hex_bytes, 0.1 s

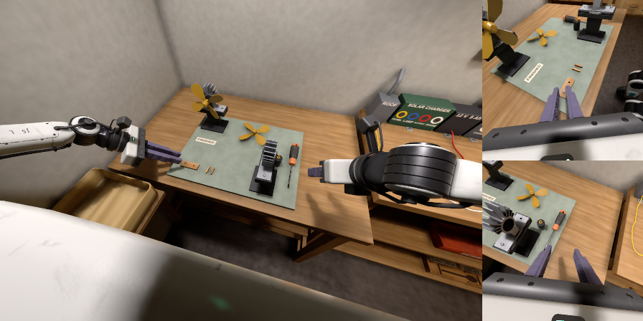R 233 407 262, 1 84 54, 100 0 -2, 56. L -235 492 382, 67 71 21, 30 0 -95, 18. Base. Head 15 53. Camera 555, 0 80 60, 100 0 0

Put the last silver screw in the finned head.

8008008008008008008F1800805837800800800D0D800800800800800
